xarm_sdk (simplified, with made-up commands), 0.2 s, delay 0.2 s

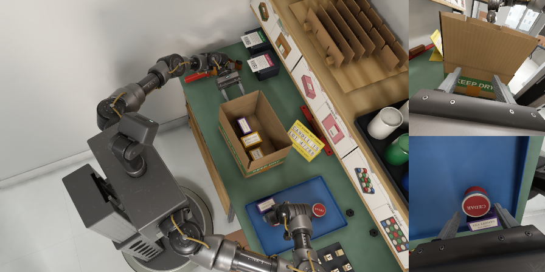R 433 -325 49, 3 20 -98, -98 19 1, 76. L 592 183 137, -18 -95 -24, -98 18 0, 70. Base. Camera 60 -424 1535, 20 35 -91, 84 -55 -3
right.set_servo_cartesian([433.0, -325.2, 49.3, 179.7, 11.9, -100.8])
right.set_gripper_position(586)
left.set_servo_cartesian([592.3, 183.3, 137.4, 179.2, -76.3, -99.8])
left.set_gripper_position(540)
base.move(0.0, 0.0, 0.0)

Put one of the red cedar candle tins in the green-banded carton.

right.set_servo_cartesian([432.6, -325.1, 23.2, 179.9, 12.0, -100.8])
left.set_servo_cartesian([591.7, 183.4, 137.4, 179.3, -76.4, -100.0])
